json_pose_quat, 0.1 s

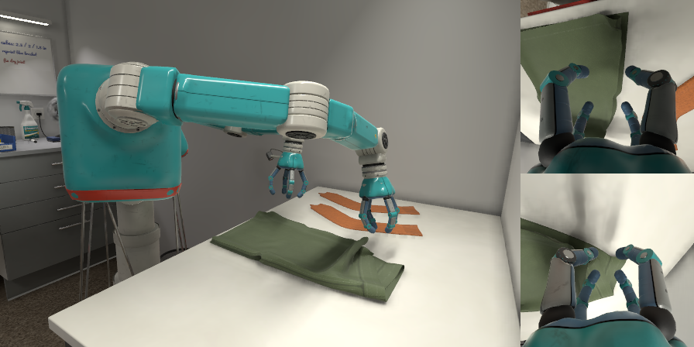R 607 -279 878, 8 -24 -97, 3 -97 24, 38, tips 0 -26 123, 25 0 123, 0 25 122, -25 0 123. L 449 -14 904, -15 -10 -98, 18 98 -13, 69, tips 0 41 123, 41 0 123, 0 -41 123, -41 0 123. Base. Camera 105 -941 1177, 26 94 -21, 96 -26 2
{"right": {"position": [0.607, -0.279, 0.878], "rotation": [0.122, 0.992, 0.020, 0.036], "gripper": 0.038, "thumb": [0.000, -0.026, 0.123], "index": [0.025, 0.000, 0.123], "middle": [0.000, 0.025, 0.122], "ring": [-0.025, 0.000, 0.123]}, "left": {"position": [0.449, -0.014, 0.904], "rotation": [0.069, -0.095, -0.991, 0.058], "gripper": 0.069, "thumb": [0.000, 0.041, 0.123], "index": [0.041, 0.000, 0.123], "middle": [0.000, -0.041, 0.123], "ring": [-0.041, 0.000, 0.123]}, "base": [0.000, 0.000, 0.000]}

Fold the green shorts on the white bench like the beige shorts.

{"right": {"position": [0.605, -0.294, 0.875], "rotation": [0.083, 0.995, 0.054, 0.031], "gripper": 0.040, "thumb": [0.000, -0.027, 0.123], "index": [0.027, 0.000, 0.123], "middle": [0.000, 0.027, 0.123], "ring": [-0.027, 0.000, 0.123]}, "left": {"middle": [0.000, -0.040, 0.124], "ring": [-0.042, 0.000, 0.123]}}
